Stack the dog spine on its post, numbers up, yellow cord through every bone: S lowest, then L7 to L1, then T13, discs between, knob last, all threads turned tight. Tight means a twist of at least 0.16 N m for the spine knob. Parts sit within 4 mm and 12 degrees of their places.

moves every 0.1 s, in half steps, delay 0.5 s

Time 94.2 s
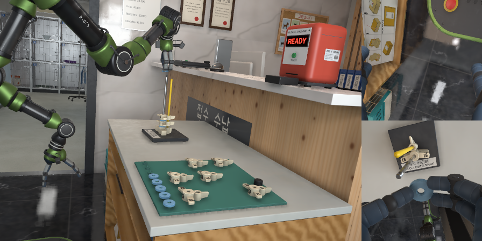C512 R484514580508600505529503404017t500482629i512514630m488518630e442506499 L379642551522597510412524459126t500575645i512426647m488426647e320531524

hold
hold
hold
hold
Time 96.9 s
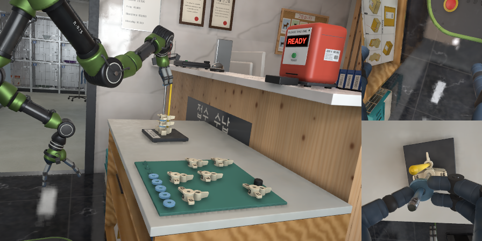C512 R485531587525594522536512407017t500483629i512515631m488518631e435516494 L379642551522597510412524459126t500575645i512426647m488426647e320531524

R497600496
R497578496
R497554496
R497534496t500503498i500498499
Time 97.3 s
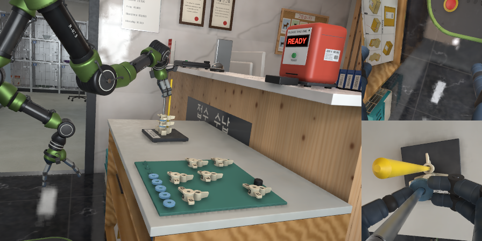C512 R485545587529592525537514408017t500483629i512515631m488518631e431522488 L379642551522597510412524459126t500575645i512426647m488426647e320531524

R497518496t500501500i500499500m500499500
Rt500499500i500501500m500501500
Rt500498500i500503500m500503500
Rt500496500i500504500m500504500
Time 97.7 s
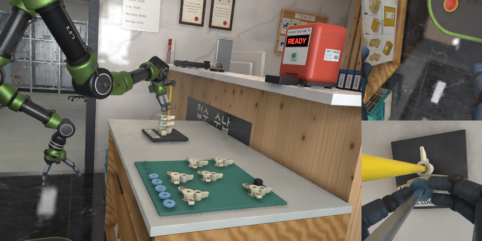C512 R485561587529592526537514408017t500482629i512515630m488518631e429525485 L379642551522597510412524459126t500575645i512426647m488426647e320531524

Rt500494500i500508500m500506500
Rm500504500
hold
hold
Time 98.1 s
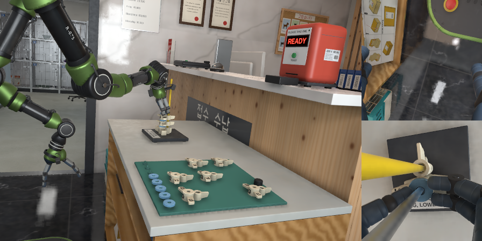C512 R485564586529592525537514408017t500482629i512515630m488518630e429525484 L379642551522597510412524459126t500575645i512426647m488426647e320531524

R500490498
R500482498
R500474498
R498472498
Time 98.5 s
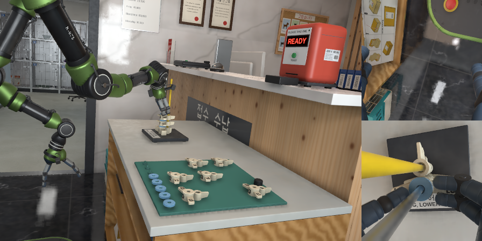C512 R485564586529592525537514408028t500477629i512521630m488523631e429525484 L379642551522597510412524459126t500575645i512426647m488426647e320531524

R498478498
hold
hold
hold
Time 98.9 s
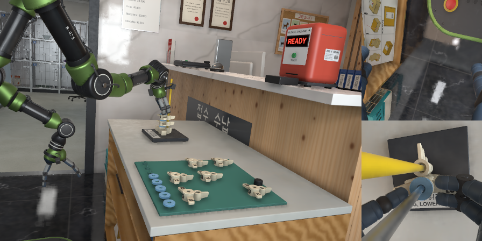C512 R485563586529592526537514408031t500476629i512523630m488524631e429525484 L379642551522597510412524459126t500575645i512426647m488426647e320531524

hold
hold
Rt500499501
Rt500493507i500506506m500506506
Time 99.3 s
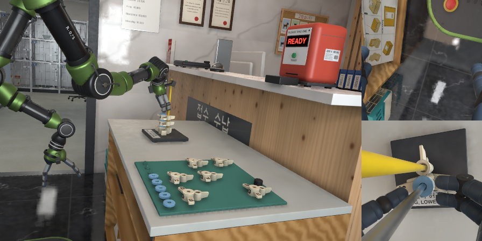C512 R485560586529592526537514408031t500476629i512523630m488524631e429525484 L379642551522597510412524459126t500575645i512426647m488426647e320531524

Rt500478516i500522515m500521515
Rt500461517i500539517m500539517
Rt500460510i500543510m500543510
hold
Rt500485498i500515498m500515498
Rt500493499
hold
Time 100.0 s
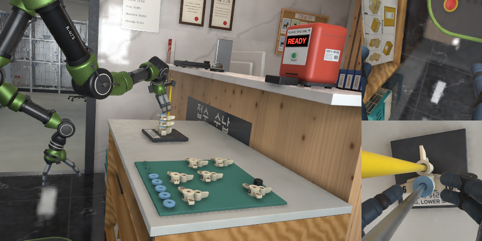C512 R485560586529592526537514408045t500468636i512530637m488530637e429525485 L379642551522597510412524459126t500575645i512426647m488426647e320531524

R495496497i500501500
R478490489
R456484474t500504500i500495500m500495500
R435478445500500498500t500512500i500487500m500488500
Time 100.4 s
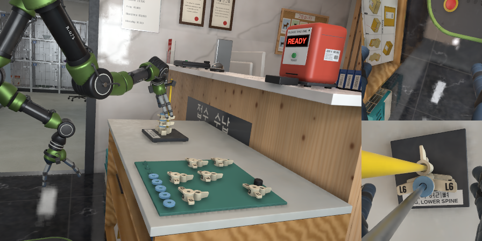C512 R485560586529592526537514408126t500429646i512572647m488572647e429525485 L379642551522597510412524459126t500575645i512426647m488426647e320531524

R430478416499500496500m500488500
R457488387499500492500t500510499i500490500m500489500
R490500368498500490500t500503499m500496500
R516510356498500488500t500504500m500497500
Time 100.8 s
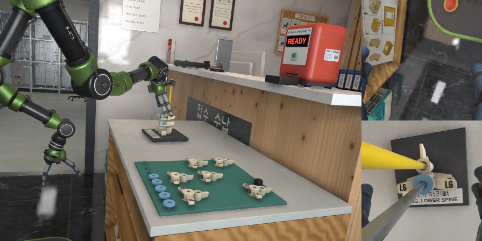C512 R484559586529592526537514408126t500425646i512574646m488574646e429525484 L379642551522597510412524459126t500575645i512426647m488426647e320531524

R530516352498500486500t500503500i500497500m500497500
R534516351498500486500t500511502i500492501m500491501
R534516351498500486500t500503500i500498500m500498500
R534516351498500486500t500499500i500501500m500502500
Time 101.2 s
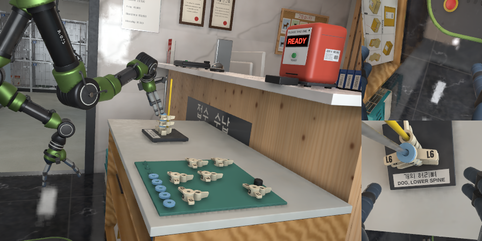C512 R475556573531591526537513408105t500438646i512560647m488560647e421532474 L379642551522597510412524459126t500575645i512426647m488426647e320531524

R534516351498500486500t500496499
R534518353498500486500
R534518353498502486500
R534518353498502484500
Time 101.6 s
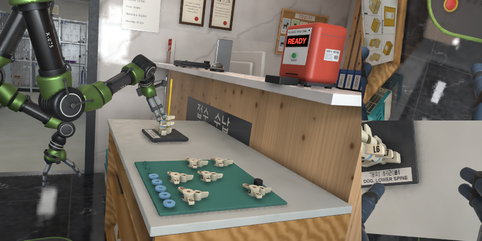C512 R480559550538589525538510408094t500444646i512555647m488555647e414539458 L379642551522597510412524459126t500575645i512426647m488426647e320531524

R534516353498502484500
R532516353496500484500
R532516353496500486500
R532518353498500486500
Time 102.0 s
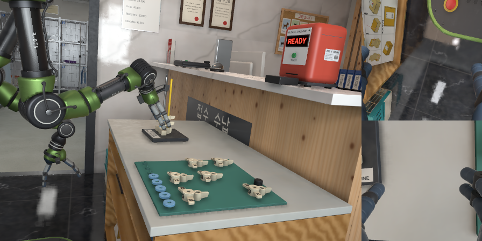C512 R486561526544586525539507408099t500441646i512557647m488558647e406542445 L379642551522597510412524459126t500575645i512426647m488426647e320531524

R535518355498502486500
R535518355498502486500
R535518355498502486500
R536518353498500486500
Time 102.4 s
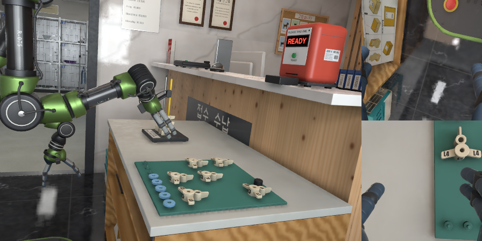C512 R491564502551582524540503408099t500441646i512557647m488558647e396542437 L379642551522597510412524459126t500575645i512426647m488426647e320531524

R536518353498500486500
R536518353496500486500
R536520353496502486500
R537526355496502488500
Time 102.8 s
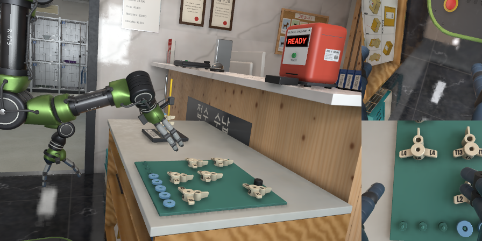C512 R497567479557578524540499408099t500441646i512557647m488558647e389542437 L379642551522597510412524459126t500575645i512426647m488426647e320531524

R533530361497502490500
R529530382
R522526408
R515520439
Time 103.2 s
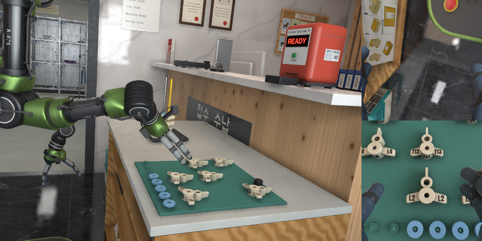C512 R503569456563574524540496408099t500441646i512557647m488558647e391542440 L379642551522597510412524459126t500575645i512426647m488426647e320531524

R510512462
R505506481
hold
R500500498500500500500
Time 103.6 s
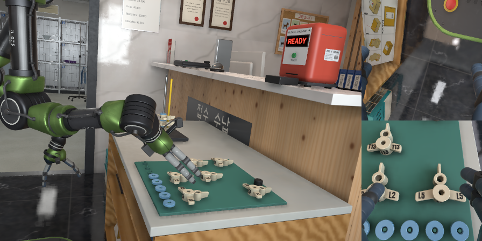C512 R508574435567571523539493408099t500441646i512557647m488558647e398542439 L379642551522597510412524459126t500575645i512426647m488426647e320531524

hold
hold
hold
R498500500
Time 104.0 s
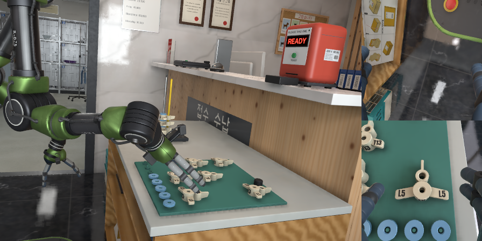C512 R510576428567571522539492408099t500441646i512557647m488558647e402542437 L379642551522597511412524459126t500575645i512426647m488426647e320531524

R498510500
R498530500
R496544501
R498552500
R498546500
R498536500
R498522500t500501500
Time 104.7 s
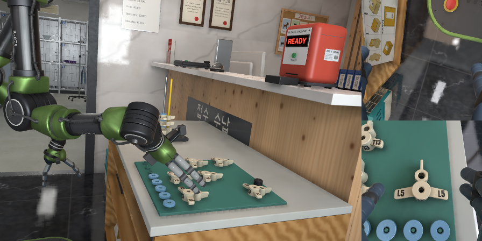C512 R510576428567571522539492408099t500441646i512557647m488558647e403542437 L379642551522597511412524459126t500575645i512426647m488426647e320531524

R498512502t500509501i500494501m500494501
R496504503t500503500i500498500m500498500
R497500505t500504500i500496500m500496500
R497500507t500503499i500491499m500490499
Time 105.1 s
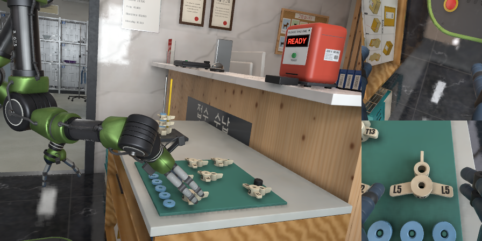C512 R510584428567571523539492408099t500441646i512557647m488558647e402542437 L379642551522597511412524459126t500575645i512426647m488426647e320531524

R497500509
R497500509t500499500i500489500m500502500
R495498507t500512501i500496501m500494501
R497498507t500525499i500489500m500485500
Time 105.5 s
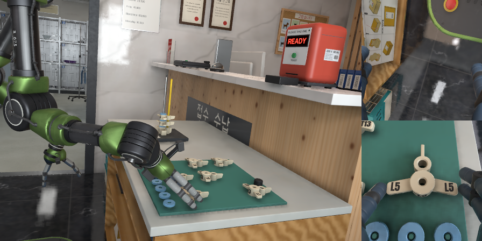C512 R510587428567571522539492408091t500446646i512554647m488555647e402542437 L379642551522597511412524459126t500575645i512426647m488426647e320531524

Rt500533496i500483499m500474499
Rt500529496i500484498m500471498
R498500500t500530494i500483496m500460496
Rt500530494i500487497m500454495
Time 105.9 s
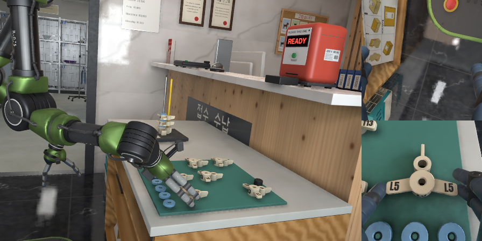C512 R510587429567571522539492408086t500446645i512546647m488552646e401542438 L379642551522597511412524459126t500575645i512426647m488426647e320531524

hold
Ri500490498
hold
hold
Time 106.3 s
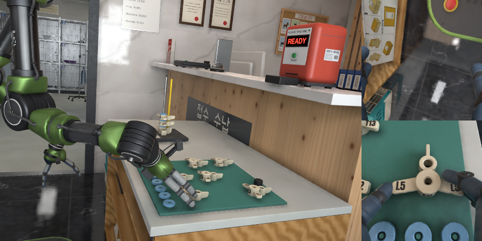C512 R509587430567571522539492408072t500456645i512531646m488559646e401542438 L379642551522597511412524459126t500575645i512426647m488426647e320531524

hold
hold
R500498502
R499498504
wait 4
R500486500
